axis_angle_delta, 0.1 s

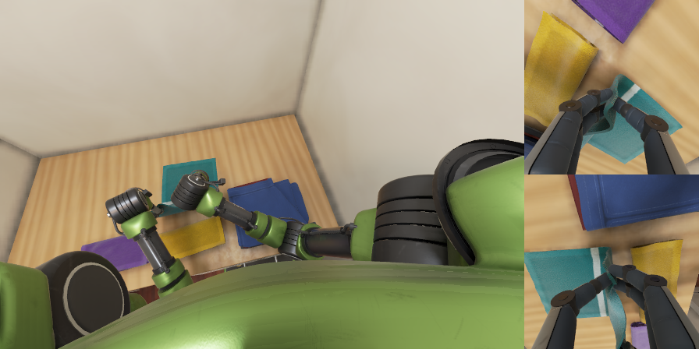R 379 138 955, 1 0 -100, -100 0 -1, 0, tips 0 -6 142, 12 4 144, -12 7 145. L 369 343 938, 0 -1 -100, 82 57 0, 0, tips 0 7 146, 12 -7 148, -12 -6 148. Base. Head -12 64. Camera 93 -11 1652, 43 -9 -90, -21 -98 0

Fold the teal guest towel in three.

right position: -0.1 0.0 -0.8; rotation: 0.09 1.00 -0.01 0.5; thumb: 0.0 2.0 -1.2; index: 0.0 -1.5 -0.9; middle: 0.0 -1.8 -0.9
left position: 0.2 0.1 -0.4; rotation: 0.09 1.00 0.00 0.6; thumb: 0.0 -3.1 -2.1; index: 0.0 2.7 -1.6; middle: 0.0 2.6 -1.5
base: 0.0 0.0 0.0
